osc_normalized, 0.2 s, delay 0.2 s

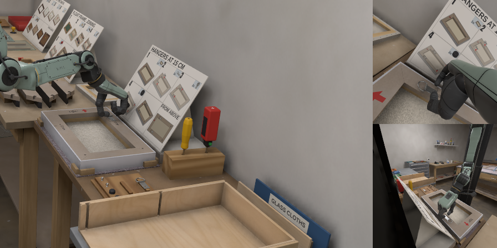R 688 43 51, 6 -1 -100, 94 -35 6, 9, tips 22 36 129, 23 77 132, 8 52 83, -14 50 73. Camera -582 -1372 783, 72 60 -36, 67 -73 12

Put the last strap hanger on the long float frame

[-0.137, -0.255, 0.031, -0.032, -0.164, 0.002, 0.84, 0.000, 0.000, 0.000, 0.000, 0.000, 0.000, 0.000, 0.000, 0.000, 0.000, -0.001, 0.006]
